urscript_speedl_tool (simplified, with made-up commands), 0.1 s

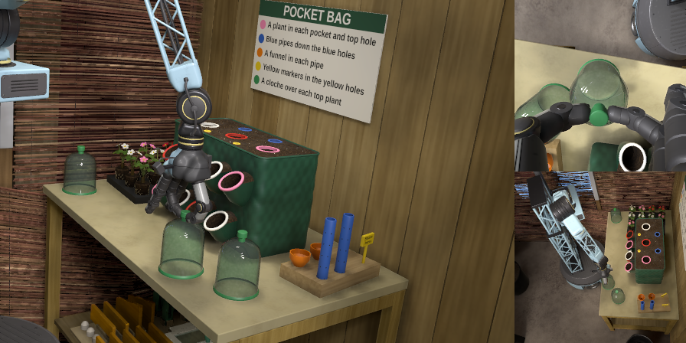R -116 526 1405, 0 100 0, -69 0 72, 18, tips 0 -23 157, 30 102 174, 0 18 160, -30 102 174. Camera 682, 3 27 96, 99 -11 0

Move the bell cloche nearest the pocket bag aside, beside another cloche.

speedl(in_tool([0.003, 0.001, 0.051, 0.00, 0.00, 0.00]), a=5)
rq_move(249)
set_thumb([0.000, 0.000, 0.000])
set_index([0.000, 0.000, 0.000])
set_middle([0.000, 0.000, 0.000])
set_ring([0.000, 0.000, 0.000])
